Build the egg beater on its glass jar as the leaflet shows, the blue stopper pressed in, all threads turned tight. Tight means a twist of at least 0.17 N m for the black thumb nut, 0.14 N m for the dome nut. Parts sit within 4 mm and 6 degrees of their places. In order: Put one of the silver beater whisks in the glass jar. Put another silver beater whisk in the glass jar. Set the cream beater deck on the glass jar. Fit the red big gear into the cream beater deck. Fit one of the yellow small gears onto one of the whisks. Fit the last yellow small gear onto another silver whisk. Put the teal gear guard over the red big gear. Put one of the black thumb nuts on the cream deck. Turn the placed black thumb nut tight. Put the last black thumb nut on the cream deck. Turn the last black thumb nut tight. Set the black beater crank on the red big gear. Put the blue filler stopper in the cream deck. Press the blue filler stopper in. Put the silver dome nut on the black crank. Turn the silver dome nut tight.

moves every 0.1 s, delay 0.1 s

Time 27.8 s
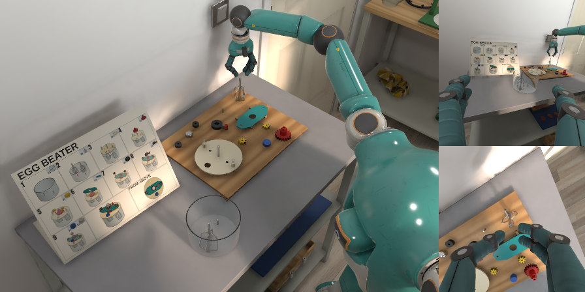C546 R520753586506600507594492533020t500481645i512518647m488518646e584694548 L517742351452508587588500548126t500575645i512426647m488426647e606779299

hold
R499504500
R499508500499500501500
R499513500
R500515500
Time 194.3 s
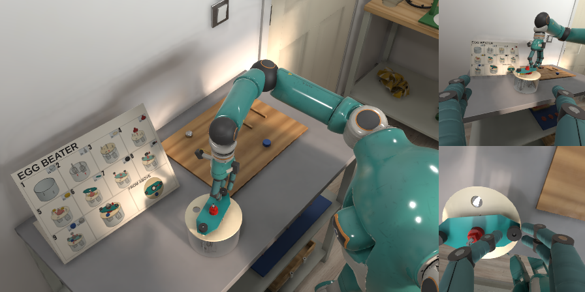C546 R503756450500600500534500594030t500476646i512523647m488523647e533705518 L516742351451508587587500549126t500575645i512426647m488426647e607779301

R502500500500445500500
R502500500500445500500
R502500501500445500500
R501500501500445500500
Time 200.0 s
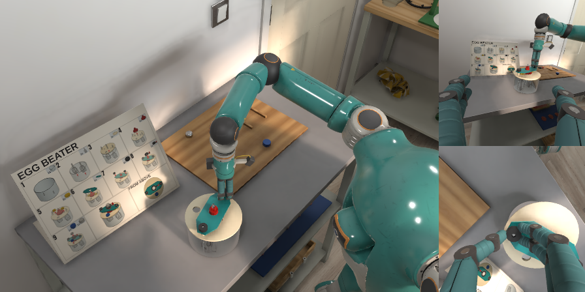C546 R503756451500600501506501400016t500484645i512517647m488517647e535700519 L516742351451508587587500549126t500575645i512426647m488426647e607779301

R501500501500509500500
hold
hold
R500500501500497500500t500505498i500495499m500496499
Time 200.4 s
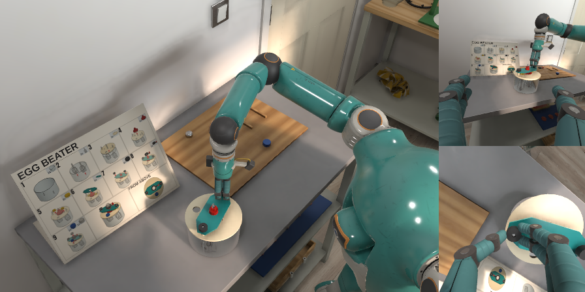C546 R503756451501600501491501400016t500484645i512517647m488517647e535700519 L516742351451508587587500549126t500575645i512426647m488426647e607779301

R500500501500494500500t500501500i500499500m500499500
R500500501500486500500t500498500i500501500m500502500
R500500500500477500500t500497500i500502500m500503500
R499499500500463500500t500496500i500503500m500504500
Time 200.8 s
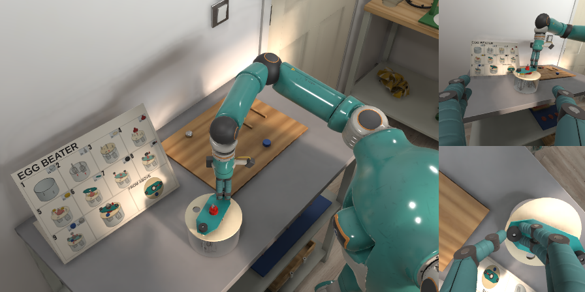C546 R503756452500600500506500400019t500483645i512519648m488518647e535700519 L516742351451508587587500549126t500575645i512426647m488426647e607779301

R498499500500452500500t500494500i500505499m500505500
R498499499500446500500i500503499e499501499
R499500498500445500500
R499500498500445500500t500498500m500500499
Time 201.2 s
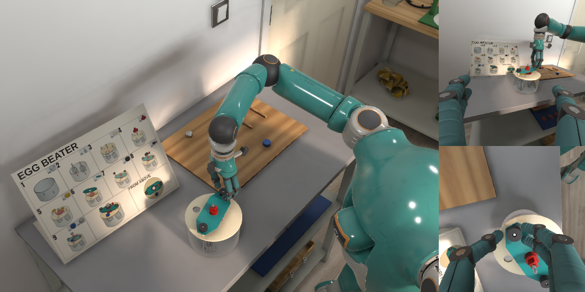C546 R503756451501600500569500428029t500477645i512523647m488523647e535701519 L516742351451508587587500549126t500575645i512426647m488426647e607779301

R499500498500445500500
R500500499500445500500
R500500498500445500500
R501500498500445500500e499501499
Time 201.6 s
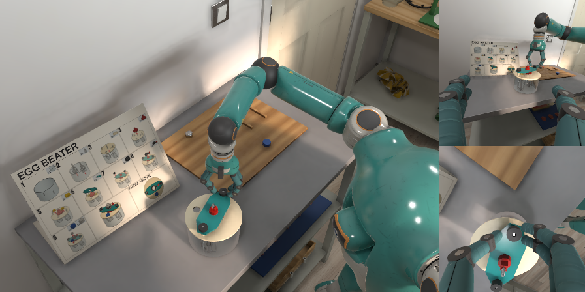C546 R503756451501600500600499501030t500476646i512523647m488523646e534703518 L516742351451508587587500549126t500575645i512426647m488426647e607779301

R501500498500445500500m500500501
R501500499500445500500
R501500499500445500500
R502500500500445500500
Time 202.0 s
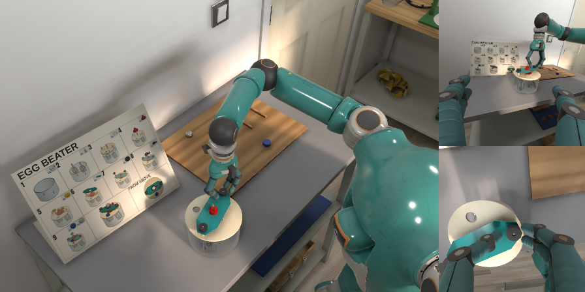C546 R503756450501600501568499573030t500476646i512523647m488523647e533704518 L516742351451508587587500549126t500575645i512426647m488426647e607779301

R502500499500445500500
R502500500500445500500e501501501
R501500500500445500500
R501500501500445500500
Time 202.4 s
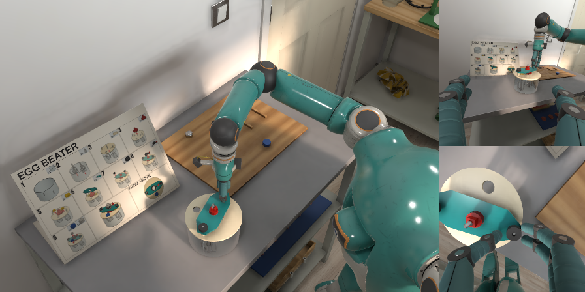C546 R504756450500600501493499600030t500476646i512523647m488523647e533706518 L516742351451508587587500549126t500575645i512426647m488426647e607779301

R502501501500445500500
R502500501500445500500
R501500501500445500500e501501502
R500500501500446500500
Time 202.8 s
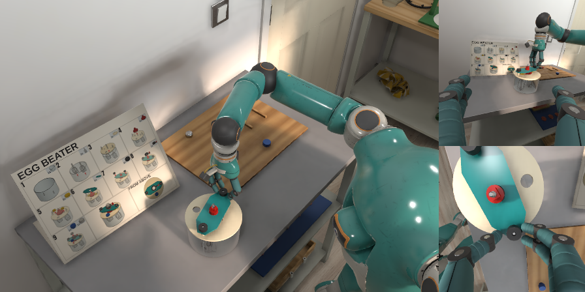C546 R504756450500600501423500564030t500476646i512523647m488523647e533708518 L516742351451508587587500549126t500575645i512426647m488426647e607779301

R500500502500446500500
R500500502500445500500
R500500502500445500500
R500500501500445500500
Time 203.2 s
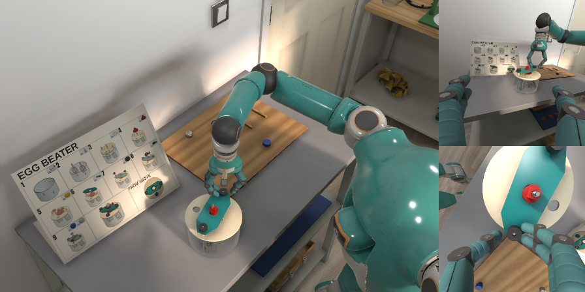C546 R504756451500600500401500488030t500476646i512523647m488523647e534709519 L516742351451508587587500549126t500575645i512426647m488426647e607779301

R499501501500446500500e500501500
R499502501500452500500
R499501501500461500500
R499501501500477500500
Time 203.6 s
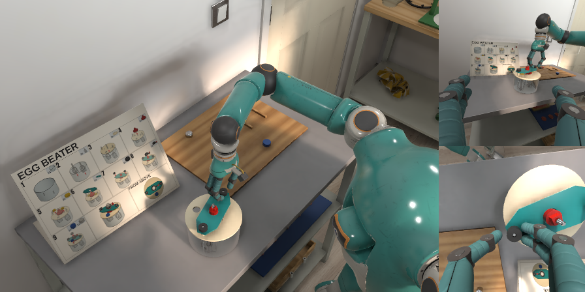C546 R504756451500600500434500424030t500476646i512523647m488523647e534710519 L516742351451508587587500549126t500575645i512426647m488426647e607779301

R500500500500492500500
R500500500
hold
Rt500504500i500496500m500495500
Rt500505500i500495500m500494500
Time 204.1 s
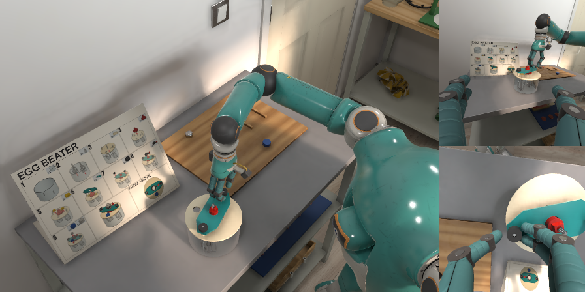C546 R504756452500600500445500416030t500476646i512523647m488523647e534710519 L516742351451508587587500549126t500575645i512426647m488426647e607779301

R500499499500502500500t500505500m500494500
R500499499500512500500t500505500i500498500m500494500
R500500499500525500500t500505500i500501500m500499499
R501501499500538500500t500505500m500499499
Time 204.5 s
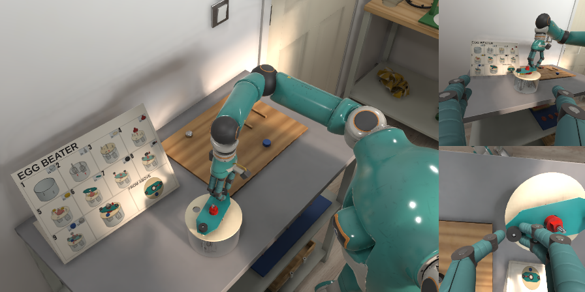C546 R504756451500600500439500421020t500481645i512519647m488518647e533710519 L516742351451508587587500549126t500575645i512426647m488426647e607779301

R501500499500547499500t500501500i500499500m500497499
R501500498500551499500t500506497i500494498m500491497e500495499
R500500498500552500500t500511495i500489497m500487496
R500500499500552500500t500515493i500487496m500485495
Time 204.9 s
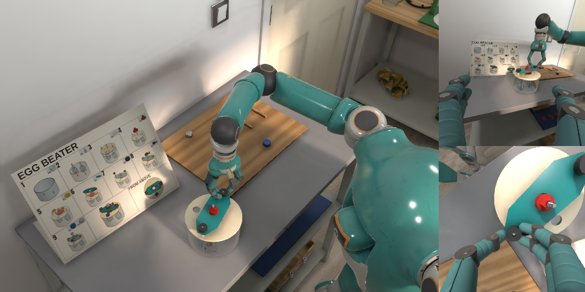C546 R504756451501600500404501473017t500484646i512519647m488517647e533709518 L516742351451508587587500549126t500575645i512426647m488426647e607779301

R500500499500552500500t500510496i500493498m500491497
R500499498500552500500m500491497
R500500498500551500500
R499500498500551500500e500495500
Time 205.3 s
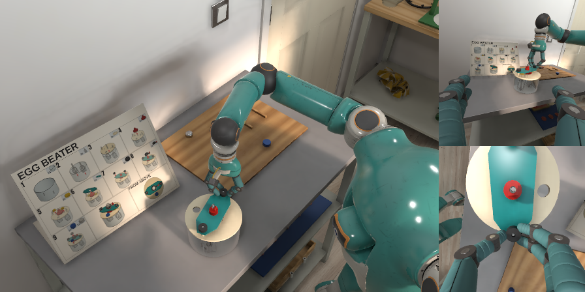C546 R504756450501600500412500547014t500485645i512517646m488515646e533708518 L516742351451508587587500549126t500575645i512426647m488426647e607779301

R499500499500552500500
R499500499500552500500
R498500499500552500500
R498500500500552500500
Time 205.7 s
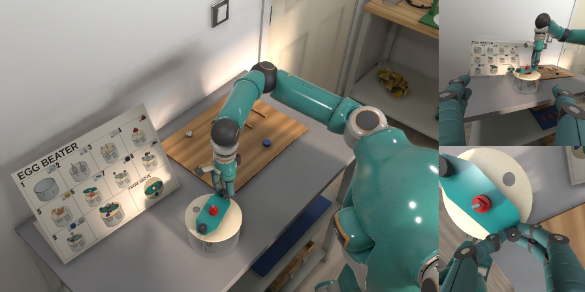C546 R504757450500600500468500595014t500485645i512517646m488515646e533707518 L516742351451508587587500549126t500575645i512426647m488426647e607779301

R498500500500550500500
R499500500500541500500
R499500500500532500500e501495500
R499500500500528500500
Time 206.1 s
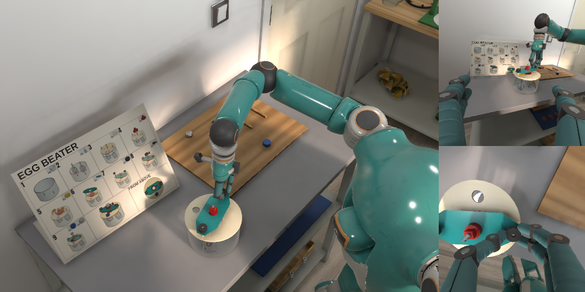C546 R503757450500600500537500593014t500485645i512517646m488515646e533706517 L516742351451508587587500549126t500575645i512426647m488426647e607779301

R499500501500526500500
R499500501500526500500
R499499501500527500500
R499500501500527500500
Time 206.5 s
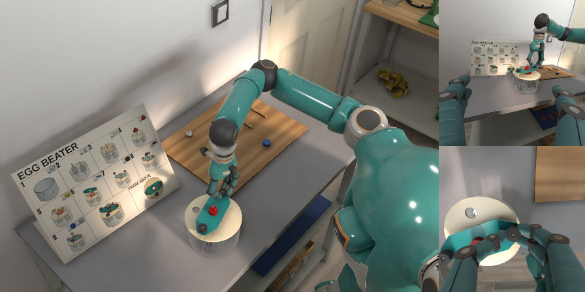C546 R503757450500600500571500571014t500485645i512517646m488515646e533705517 L516742351451508587587500549126t500575645i512426647m488426647e607779301

R500500501500526500500
R500499501500526500500
R500500501500526500500
R499500501500526500500
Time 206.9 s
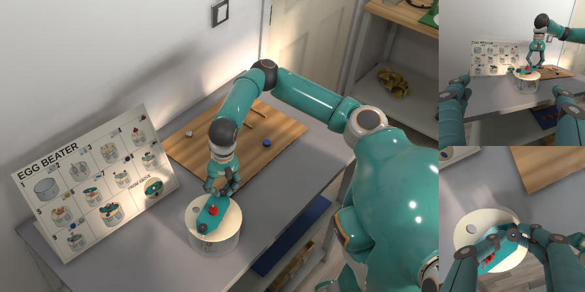C546 R503757450500600500592499538014t500485645i512517646m488515646e533704518 L516742351451508587587500549126t500575645i512426647m488426647e607779301

R499499501500526500500
R500499501500527500500
R500500501500527500500e502495502
R500500501500526500500
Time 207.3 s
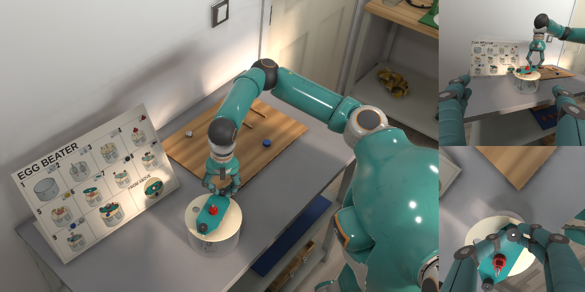C546 R502757451501600500600499500014t500485645i512517646m488515646e534704518 L516742351451508587587500549126t500575645i512426647m488426647e607779301

R500499500500526500500
R500500501500526500500
R500500501500526500500
R501500501500527500500t500511495i500493497m500491497
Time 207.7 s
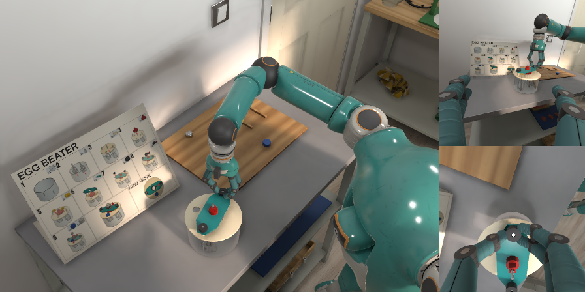C546 R502757451501600500593500462014t500485645i512517646m488515646e534703518 L516742351451508587587500549126t500575645i512426647m488426647e607779301

R501499501500526500500t500513495i500491497m500490497
R500499501500519500500t500514494i500490497m500488496
R500500500500512500500t500515493
R500500500500500500500i500490496m500487495
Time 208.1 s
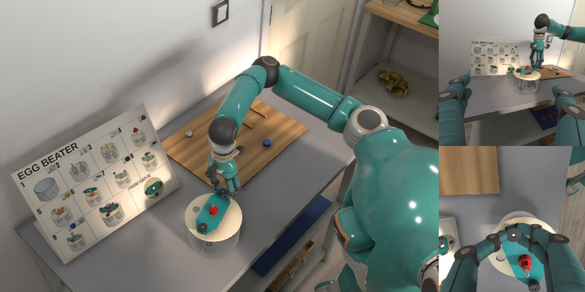C546 R503757451501600500574500433014t500485645i512517646m488515647e534702519 L516742351451508587587500549126t500575645i512426647m488426647e607779301

hold
hold
hold
hold
Rt500513494m500488496
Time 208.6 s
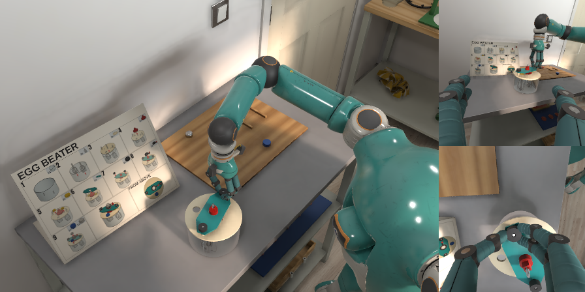C546 R503757451501600500574500433013t500485645i512517646m488515647e534702519 L516742351451508587587500549126t500575645i512426647m488426647e607779301

R500499500500498500500t500507497i500495498m500494498
R500499500500494500500t500499500i500501500m500501500
R500499500500489500500t500498500i500502500m500502500
R500498500500484500500t500497500i500503500m500503500
R500499500500478500500t500497500i500503500m500504500
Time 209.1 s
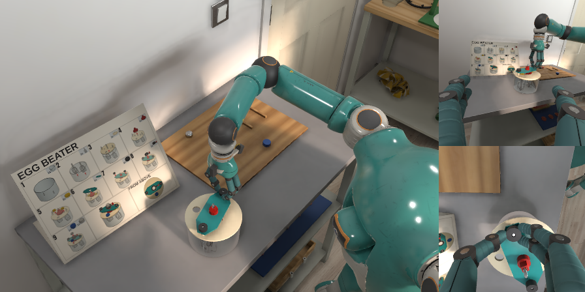C546 R503756451501600500580499440017t500483645i512518646m488516647e534702518 L516742351451508587587500549126t500575645i512426647m488426647e607779301

R500500500500475500500t500495500i500505500m500507500
R500501500500483500500t500495500i500503500
hold
R500500499500499500500t500497500m500501499
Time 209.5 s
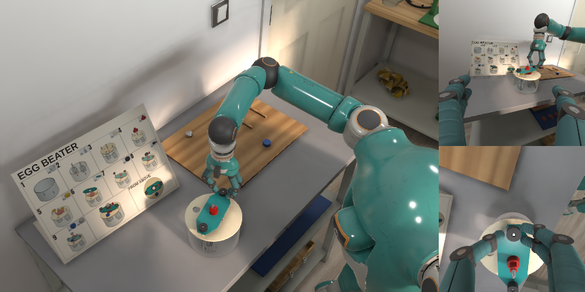C546 R503756451501600500594499466026t500479645i512523646m488522647e534703518 L516742351451508587587500549126t500575645i512426647m488426647e607779301

hold
Rt500503501i500497501m500495500
R499501500i500496500
Rt500504500i500496500
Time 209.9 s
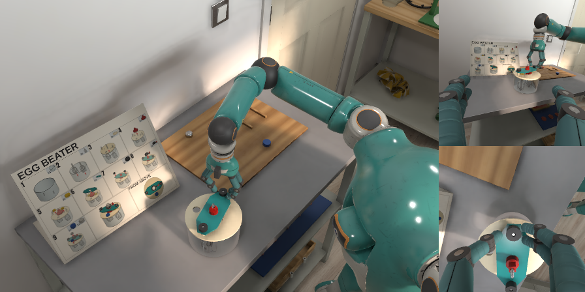C546 R503756451501600500594499467029t500477645i512523646m488523646e534703518 L516742351451508587587500549126t500575645i512426647m488426647e607779301

Rt500505500i500495500m500495500
Rt500506500i500495500m500494500
Ri500495500
Rt500501500i500499500m500499500
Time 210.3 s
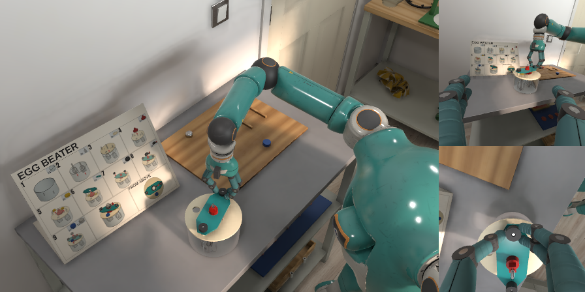C546 R502756451501600500594499467019t500482646i512518647m488518647e534703518 L516742351451508587587500549126t500575645i512426647m488426647e607779301

Rt500514494i500489496m500489496
Rt500526486i500479491m500479491
R500501500t500535478i500472486m500472485
R500502500500501500500t500533479m500474486
R500502500500505500500t500533480i500471486m500474487
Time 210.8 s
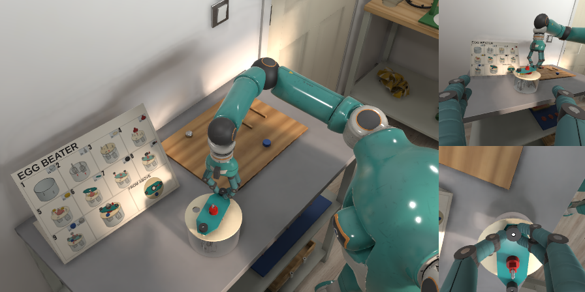C546 R502757451501600500594499467013t500485645i512516646m488514646e534703518 L516742351451508587587500549126t500575645i512426647m488426647e607779301

R500501500500509500500t500531482i500473487m500477489
R500501500500511500500i500472487
R500501500500512500500t500532480i500471486m500476488
R500501500500512501500i500472486m500475488
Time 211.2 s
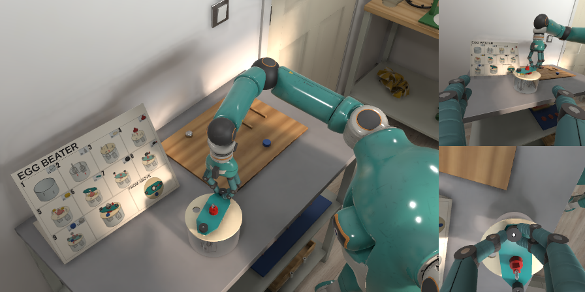C546 R502757451501600500590499457012t500485644i512516646m488514646e534704518 L516742351451508587587500549126t500575645i512426647m488426647e607779301

R500501500501512501500
R500501501501512500500
R500501501500511500500
R500501500500509500500
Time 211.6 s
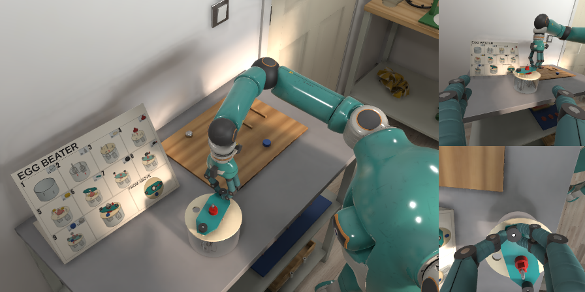C546 R502757451501600501581500442012t500486644i512515646m488514646e534703518 L516742351451508587587500549126t500575645i512426647m488426647e607779301

R500501500500506500500
R500501500500505500500
R500501500500505500500
R500501500500504500500
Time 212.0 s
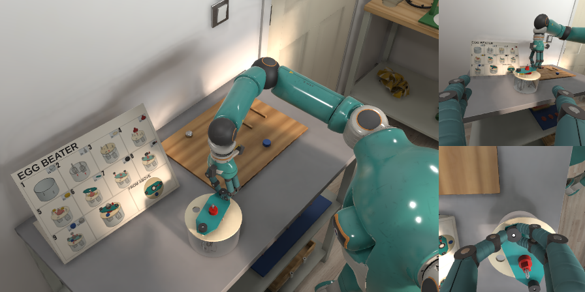C546 R503757451501600500575500434011t500486644i512515646m488514646e534703518 L516742351451508587587500549126t500575645i512426647m488426647e607779301

R499501501500504500500
R499501501500505501500
R500501500500505501500
R500501500501504500500
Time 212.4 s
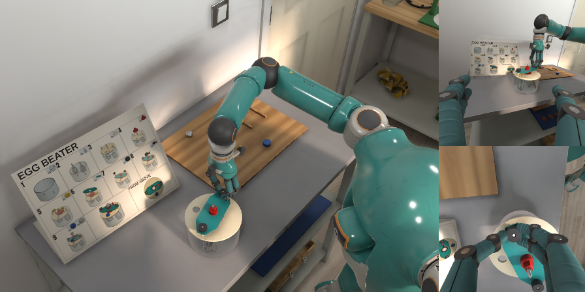C546 R503757451501600500571500430011t500486644i512515646m488514646e534703518 L516742351451508587587500549126t500575645i512426647m488426647e607779301

R499501500501504500500
R499501500500505500500
R500501501500505500500
R500501501500505500500
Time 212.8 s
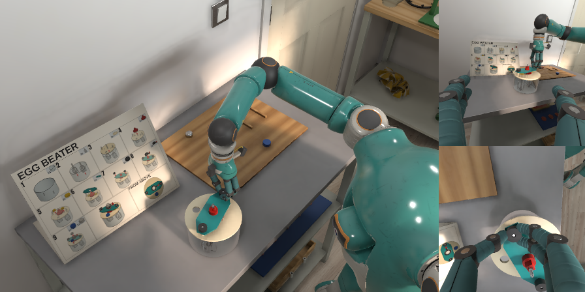C546 R503757451501600500567500426011t500486644i512515646m488514646e534703518 L516742351451508587587500549126t500575645i512426647m488426647e607779301

R499501500500504500500
R499501500500504500500
R500501500500505501500
R500501500501505501500
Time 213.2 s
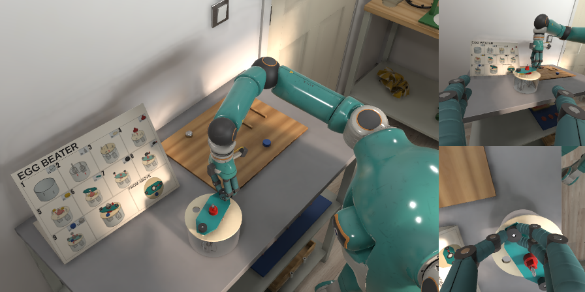C546 R503757451501600500563499422011t500486644i512515646m488514646e534703518 L516742351451508587587500549126t500575645i512426647m488426647e607779301

R499501500501505500500
R500500500500499500500
hold
hold
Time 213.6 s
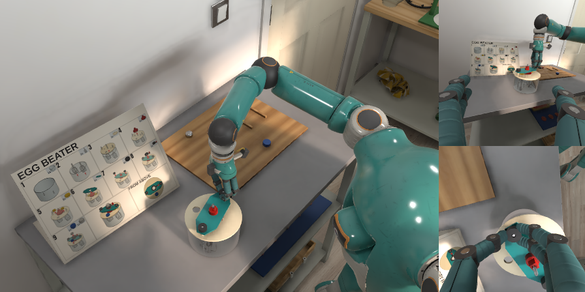C546 R503757451501600500560500420011t500486644i512515646m488514646e534703518 L516742351451508587587500549126t500575645i512426647m488426647e607779301

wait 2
Rt500520490i500483493m500484493
Rt500504499i500497499m500497499
Rt500499500i500501500m500501500
Rt500498500i500502500m500502500
Rt500497500i500503500m500503500
Rt500494500i500506500m500507500
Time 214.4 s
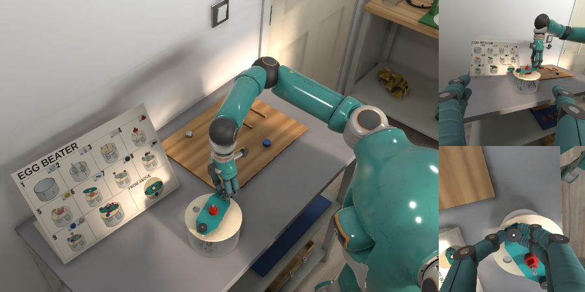C546 R503757451500600500561500421016t500483645i512517646m488516646e534703519 L516742351451508587587500549126t500575645i512426647m488426647e607779301

Rt500484500i500516500m500517500
Rt500483501i500521500m500522500
Ri500520500m500522500
Ri500511500m500517499
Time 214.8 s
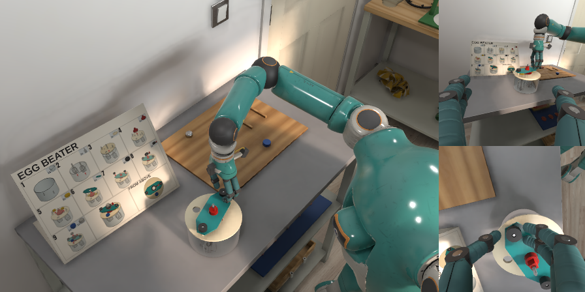C546 R503757451500600500561500421041t500471645i512529646m488529646e534703519 L516742351451508587587500549126t500575645i512426647m488426647e607779301

Ri500501500m500511499
Ri500496501m500502500
Rt500499500m500493501
Ri500497500m500491501
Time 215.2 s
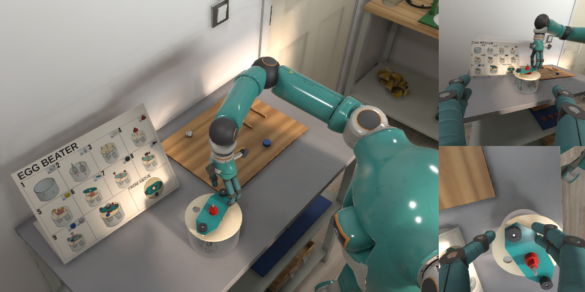C546 R503757451500600500561500421059t500465646i512538646m488545645e534703518 L516742351451508587587500549126t500575645i512426647m488426647e607779301

Rm500492501
Rm500493501
Rm500495500
Rm500495500
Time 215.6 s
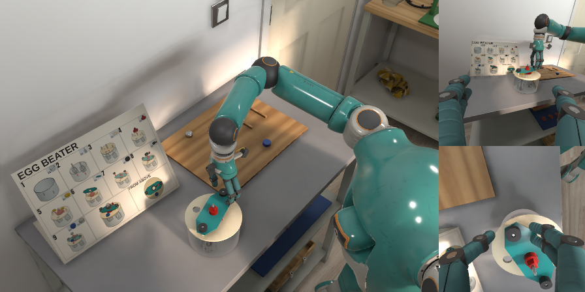C546 R503757451500600500561500421055t500464646i512535646m488537647e534703518 L516742351451508587587500549126t500575645i512426647m488426647e607779301

R499496501500500500500
R499484500
R500476506500497500500m500501500
R499477521500489500500m500502500
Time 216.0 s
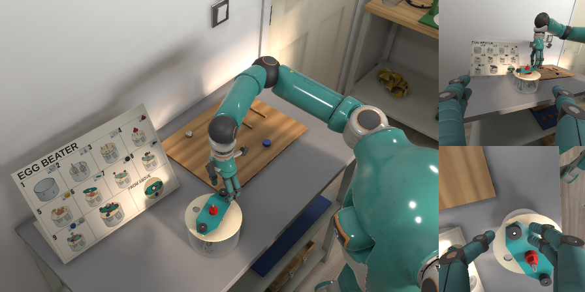C546 R503754451501600500561500421052t500464646i512535646m488533647e534702518 L516742351451508587587500549126t500575645i512426647m488426647e607779301

R498486537500481500500
R498499548500475500500
R498508553500472500500m500501500
R498511555500471500500
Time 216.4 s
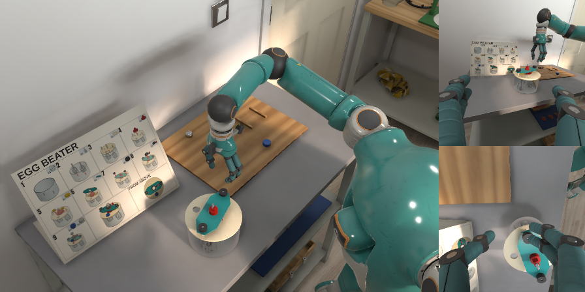C546 R502748465500600500579500438053t500464646i512535646m488534647e542700527 L516742351451508587587500549126t500575645i512426647m488426647e607779301

R498510554500471500500
R497511554500470500500
R497511554501470500500
R498511554501471501500
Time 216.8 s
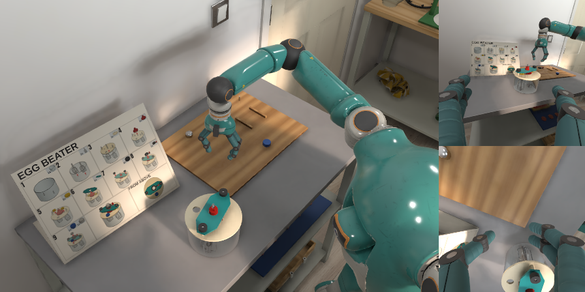C546 R501753488501600499597499477053t500464646i512535646m488535647e556700539 L516742351451508587587500549126t500575645i512426647m488426647e607779301

R498510554500471501500
R497510554500470500500
R497511554500470500500
R498511554501471500500
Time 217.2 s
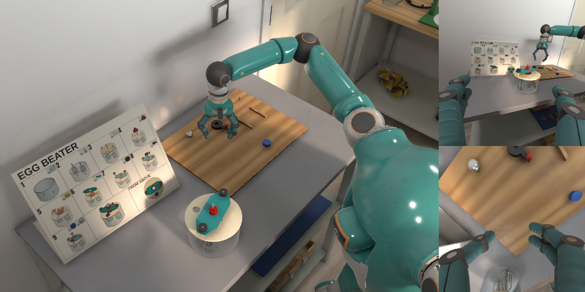C546 R500757512501600500598499520053t500464646i512535646m488535647e567699544 L516742351451508587587500549126t500575645i512426647m488426647e607779301

R498511554501471501500
R497511554500470501500
R498513552500472500500
R498518547501477500500
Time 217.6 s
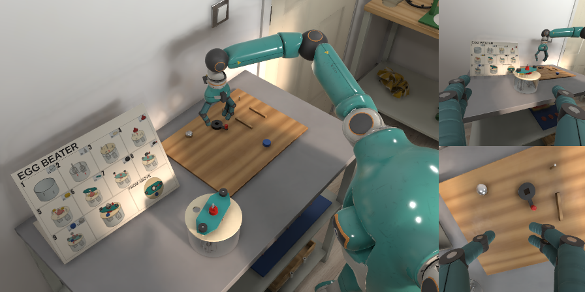C546 R499762535501600500581500559053t500464646i512535646m488535647e572698547 L516742351451508587587500549126t500575645i512426647m488426647e607779301

R498523536501483500500
R499525521501488500500
R500523508501492500500e497502499
R500519502500496501500
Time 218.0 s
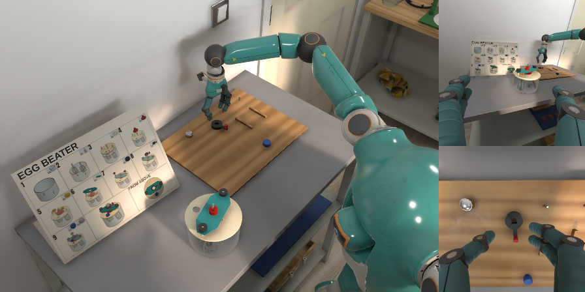C546 R498771551502600500562499578054t500464646i512535646m488535647e571701547 L516742351451508587587500549126t500575645i512426647m488426647e607779301

R499512500
R500507500
hold
hold
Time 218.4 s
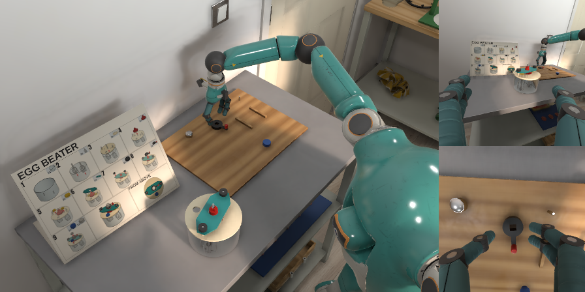C546 R498777551501600500560500580054t500464646i512535646m488535647e570701547 L516742351451508587587500549126t500575645i512426647m488426647e607779301

hold
R501503500
R501508499
R501514499501499499500
R500516499
